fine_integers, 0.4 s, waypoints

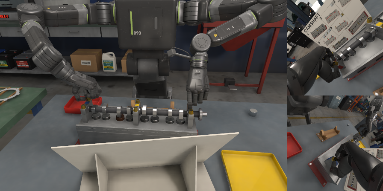R 421 -185 160, 0 0 -100, -41 91 0, 9, tips 18 30 106, 18 64 108, 7 43 71, -10 41 61, -22 40 55. L 416 207 160, -1 1 -100, -100 9 1, 10, tips 18 -30 106, 19 -64 108, 6 -44 69, -10 -41 61, -22 -40 55. Base. Camera 1078 128 582, -86 -13 -50, -13 99 -2
42114,-18542,16033,6630,-30650,59,881,1808,2973,10633,1760,6416,10813,661,4292,7080,-1003,4062,6117,-2173,3956,5476,41634,20655,16012,21202,-23168,-236,962,1764,-2970,10638,1860,-6417,10789,650,-4447,6898,-973,-4144,6083,-2183,-3961,5463,0,0,0

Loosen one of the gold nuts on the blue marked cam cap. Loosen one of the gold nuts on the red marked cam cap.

42180,-18750,16034,-2880,-31278,-15,930,1708,2973,10633,1744,6430,10821,662,4397,7367,-997,4056,6424,-2148,3966,5929,41740,20571,16038,13150,-28524,-87,890,1756,-2980,10609,1775,-6396,10788,650,-4334,7376,-969,-4109,6349,-2097,-3945,5907,2,-5,3
